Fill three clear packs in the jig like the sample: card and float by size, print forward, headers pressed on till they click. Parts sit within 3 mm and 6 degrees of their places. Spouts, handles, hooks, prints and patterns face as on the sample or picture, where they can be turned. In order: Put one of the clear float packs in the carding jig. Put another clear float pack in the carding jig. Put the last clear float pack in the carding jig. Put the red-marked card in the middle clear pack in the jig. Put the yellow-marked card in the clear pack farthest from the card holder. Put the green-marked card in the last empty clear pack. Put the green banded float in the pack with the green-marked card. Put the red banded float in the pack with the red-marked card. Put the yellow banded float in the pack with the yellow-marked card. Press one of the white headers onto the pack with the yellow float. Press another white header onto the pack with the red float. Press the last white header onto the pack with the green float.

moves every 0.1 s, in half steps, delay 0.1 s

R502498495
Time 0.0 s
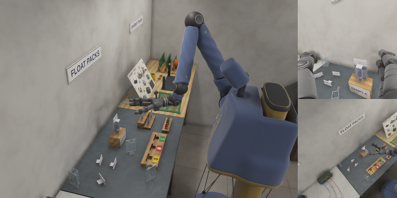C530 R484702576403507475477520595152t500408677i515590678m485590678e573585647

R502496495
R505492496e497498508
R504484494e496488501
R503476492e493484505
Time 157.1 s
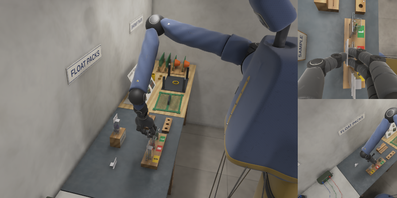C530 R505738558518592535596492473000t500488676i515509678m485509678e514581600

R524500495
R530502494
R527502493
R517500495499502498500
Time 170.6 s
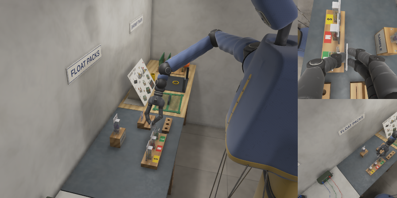C530 R511738588480585451404493528000t500488676i515508678m485508678e619617671

hold
hold
hold
R507498495
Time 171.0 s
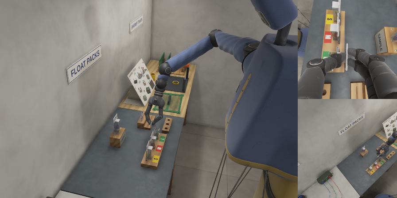C530 R512738589480585451404493529000t500488676i515508678m485508678e619617671

R512500491499500498500
R523500487499500496500
R529502486498500494500
R525504488498500494500
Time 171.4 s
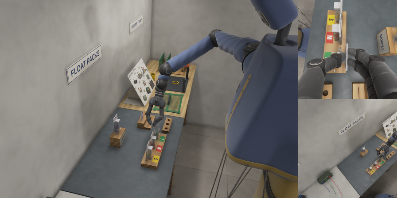C530 R514739587481585451404495529000t500488676i515508678m485508678e620617671

R516504491
hold
hold
hold
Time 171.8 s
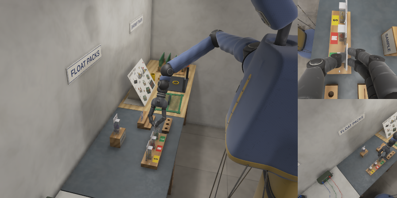C530 R517740586483585450404497529000t500488676i515508678m485508678e621618671

R501498497
R503502497
R503504497
R501504497
R499504498
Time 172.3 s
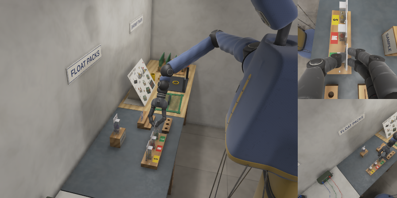C530 R518741586483585450404498529000t500488676i515508678m485508678e620618671

R501502497
R501500497
hold
R501498497t500507497m500496499
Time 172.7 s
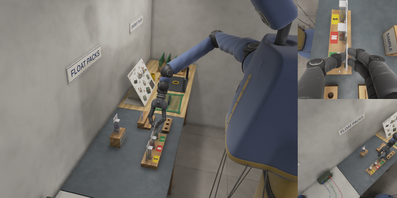C530 R518742586483585450404498529000t500488676i515508678m485508678e620618671

hold
hold
R501500497
R501504497
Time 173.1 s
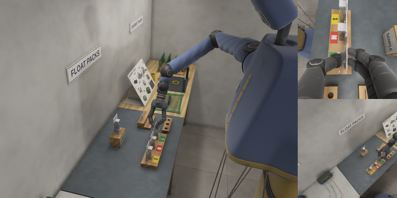C530 R518742586483585450404497529000t500488676i515508678m485508678e620618671

R501510497
R501514497
R504518499
R503522497
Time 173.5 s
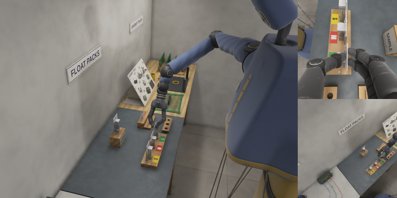C530 R517743586483585450404497529000t500488676i515508678m485508678e620619671

R503526497t500506498m500494498
R504528499
hold
hold
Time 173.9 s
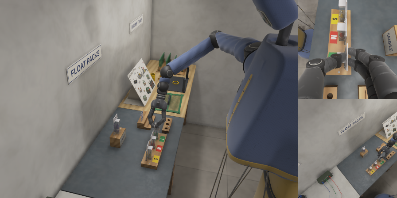C530 R517743586483584449404498528000t500488675i515508678m485508678e619619671

R504520499502500499500
R506512498
R505504496
R505496496t500505499i500496499m500496499e503494501
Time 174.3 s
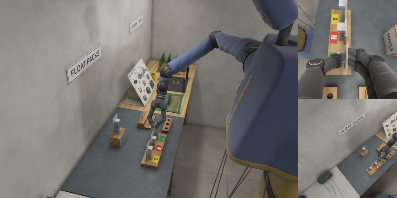C530 R517743586483584449404498528000t500488675i515508678m485508678e619619671

R505494496t500502499i500499499m500499499e503492501
R505492496t500499500i500501500m500501500
R502490495t500498500i500502500m500502500
Rt500497500i500503500m500503500
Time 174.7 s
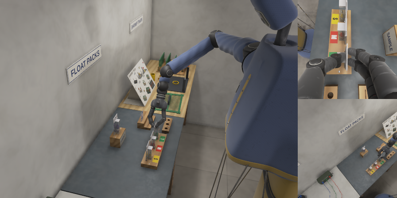C530 R517742586483585449404498528000t500487676i515509678m485509678e620618671

R501494497t500496499i500504499m500504499
Rt500494500i500508500m500507500
Rt500496500i500507500m500507500
Rt500498501
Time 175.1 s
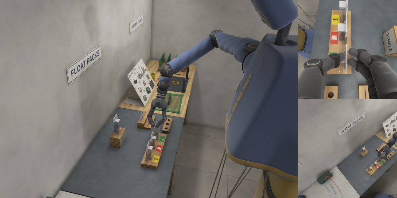C530 R517741586483585450404498528010t500482676i515514678m485514678e620618671

Rt500498501i500504500m500504500
R501488497t500490501i500511500m500511500
R503476497t500488500i500513500m500512500
R505456496
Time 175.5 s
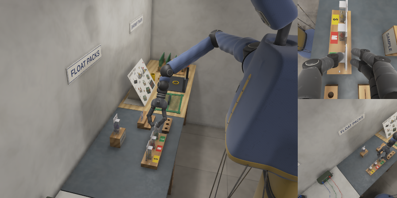C530 R517741586483585450404498528019t500478677i515520678m485520678e620618671

R507440495
R518426491
R532420489m500501500
R544424487
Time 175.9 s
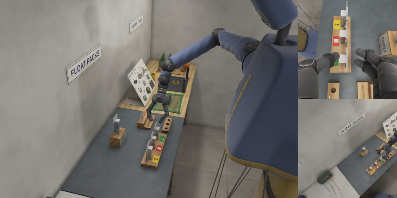C530 R519729586483585450404498529039t500468676i515531678m485530678e625614672

R548432485
R540450488
R527466491
R510484494
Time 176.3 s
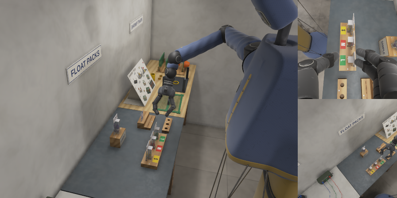C530 R528716584483585450404497529040t500468676i515531678m485530678e636609673

R502494495
hold
hold
hold
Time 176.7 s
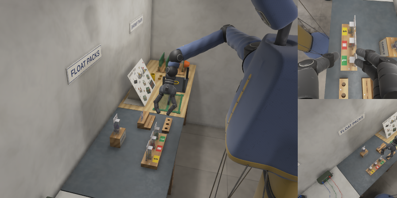C530 R529714583483585450404498529040t500468676i515531678m485530678e637609673

hold
hold
R503496497
hold
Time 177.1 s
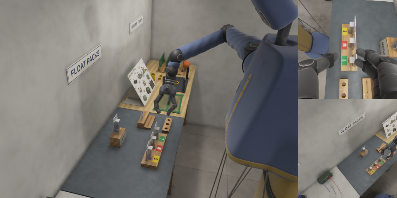C530 R530714583483585450404498528040t500468676i515531678m485530678e637609673

hold
hold
hold
hold
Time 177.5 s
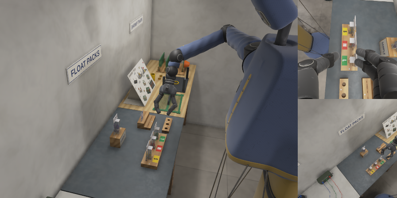C530 R530714583483585450404498528040t500468676i515531678m485530678e638609673

hold
hold
hold
hold
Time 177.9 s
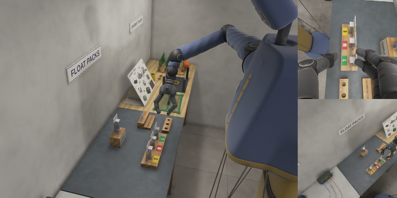C530 R530714583483585450404498528040t500468676i515531678m485530678e638609673

done
